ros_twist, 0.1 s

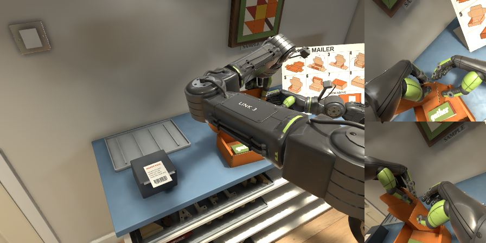R 499 -67 150, 22 94 -27, 97 -18 15, 34, tips 15 20 125, 21 69 125, 4 69 125, -13 69 122, -27 72 109. L 509 -41 186, -11 1 -99, -98 19 11, 0, tips 16 -37 124, 24 -49 125, 8 -49 123, -11 -44 57, -22 -42 51. Base. Camera -57 514 620, 75 -33 -58, -42 -91 -4

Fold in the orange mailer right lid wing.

right_twist: {linear: {x: -0.041, y: -0.170, z: 0.029}, angular: {x: 0.00, y: 0.00, z: 0.00}}
right_gripper: {position: 0.033}
right_thumb: {thumb_x: 0.000, thumb_y: 0.000, thumb_z: 0.000}
right_index: {index_x: 0.000, index_y: 0.000, index_z: 0.000}
right_middle: {middle_x: 0.000, middle_y: 0.000, middle_z: 0.000}
right_ring: {ring_x: 0.000, ring_y: 0.000, ring_z: 0.000}
right_little: {little_x: 0.000, little_y: 0.000, little_z: 0.000}
left_twist: {linear: {x: 0.000, y: 0.000, z: 0.000}, angular: {x: 0.00, y: 0.00, z: 0.00}}
left_gripper: {position: 0.000}
left_thumb: {thumb_x: 0.000, thumb_y: 0.000, thumb_z: 0.000}
left_index: {index_x: 0.000, index_y: 0.000, index_z: 0.000}
left_middle: {middle_x: 0.000, middle_y: 0.000, middle_z: 0.000}
left_ring: {ring_x: 0.000, ring_y: 0.000, ring_z: 0.000}
left_little: {little_x: 0.000, little_y: 0.000, little_z: 0.000}
cmd_vel: {linear: {x: 0.000, y: 0.000}, angular: {z: 0.00}}
